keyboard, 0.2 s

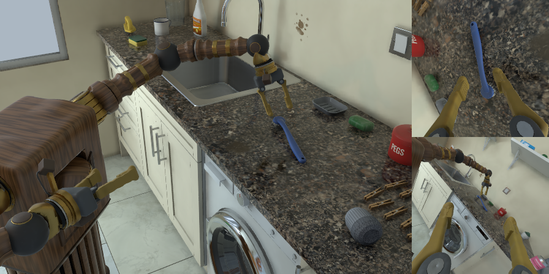R -198 511 680, 53 6 85, 79 -39 -46, 100. L 228 619 1177, 35 90 -27, -93 31 -19, 50. Camera 1640, -1 53 85, 100 1 0

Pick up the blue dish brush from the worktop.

L> d2 f3 i3 e1 j1
